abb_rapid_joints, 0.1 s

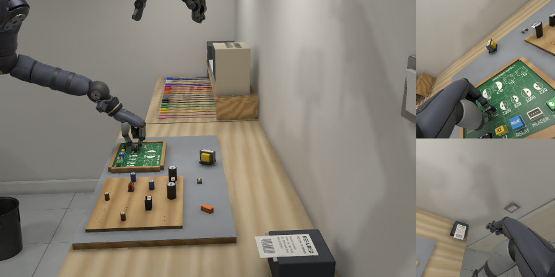R joints 104 12 -74 82 -114 96 -115, 591 12 528, 0 0 -100, 100 0 0, 96, tips 15 -12 123, 21 106 124, 4 106 125, -13 107 122, -28 104 102. L joints -52 35 32 105 46 -32 8, 252 546 51, 3 0 -100, -93 -37 -2, 0, tips 15 -37 124, 16 -54 126, 6 -44 66, -10 -42 58, -22 -40 53. Torso joints 833. Camera 878 -752 585, -26 91 -34, 96 27 -2
T_ROB_R: MoveAbsJ [103.5,12.3,-74.4,82.1,-114.2,96.3,-114.6], vmax, fine, tool0;
T_ROB_R: g_MoveTo 96.0;
T_ROB_R: Set_thumb [15.0,-12.0,123.1];
T_ROB_R: Set_index [21.1,105.6,124.2];
T_ROB_R: Set_middle [4.0,106.3,125.3];
T_ROB_R: Set_ring [-12.5,106.7,121.6];
T_ROB_R: Set_little [-28.1,104.4,102.2];
T_ROB_L: MoveAbsJ [-52.2,35.3,32.3,104.9,45.7,-32.2,7.7], vmax, fine, tool0;
T_ROB_L: g_MoveTo 0.0;
T_ROB_L: Set_thumb [15.5,-36.6,124.4];
T_ROB_L: Set_index [16.2,-54.5,125.8];
T_ROB_L: Set_middle [6.5,-43.8,66.2];
T_ROB_L: Set_ring [-10.4,-41.6,58.5];
T_ROB_L: Set_little [-21.6,-40.3,53.3];
Set_torso [833.1];

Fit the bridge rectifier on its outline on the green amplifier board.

T_ROB_L: MoveAbsJ [-53.0,35.7,31.7,104.0,47.3,-29.3,5.9], vmax, fine, tool0;
T_ROB_L: Set_thumb [15.5,-37.0,124.4];
T_ROB_L: Set_index [16.2,-54.0,125.8];
T_ROB_L: Set_middle [6.4,-43.8,66.0];
T_ROB_L: Set_ring [-10.6,-41.8,58.3];
T_ROB_L: Set_little [-21.2,-40.3,53.1];
